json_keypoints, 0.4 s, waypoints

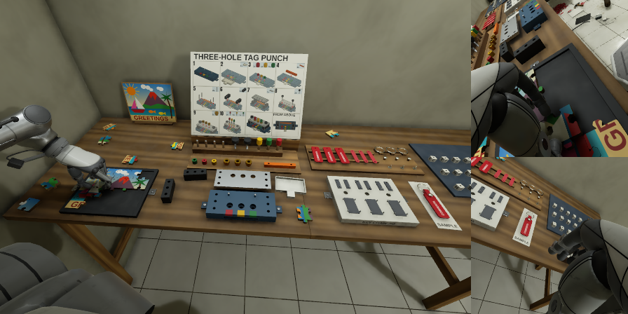R 479 -427 1049, 0 0 -100, 99 14 0, 104, tips 9 -10 133, 25 112 135, 7 113 135, -11 113 131. L 308 632 862, -5 -3 -100, -47 88 -1, 21, tips 15 -24 122, 18 -74 124, 7 -49 68, -11 -46 60. Base. Head 28 42. Camera 126 40 1384, 66 35 -67, 47 -88 0
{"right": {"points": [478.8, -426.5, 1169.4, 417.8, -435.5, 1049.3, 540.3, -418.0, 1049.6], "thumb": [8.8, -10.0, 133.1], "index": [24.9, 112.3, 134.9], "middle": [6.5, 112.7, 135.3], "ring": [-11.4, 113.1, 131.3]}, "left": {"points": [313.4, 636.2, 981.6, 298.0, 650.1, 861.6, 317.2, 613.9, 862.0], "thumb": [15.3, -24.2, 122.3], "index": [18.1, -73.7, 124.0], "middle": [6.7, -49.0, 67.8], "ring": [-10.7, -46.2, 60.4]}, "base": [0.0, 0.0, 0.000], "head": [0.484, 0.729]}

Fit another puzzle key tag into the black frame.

{"right": {"points": [478.8, -426.6, 1169.5, 417.7, -435.4, 1049.4, 540.2, -418.0, 1049.6]}, "left": {"points": [313.4, 636.2, 979.5, 297.9, 650.4, 859.5, 317.4, 613.6, 859.9], "thumb": [15.3, -23.1, 122.3], "index": [18.6, -74.3, 123.9], "middle": [6.7, -48.6, 68.1], "ring": [-10.6, -45.8, 60.6]}}
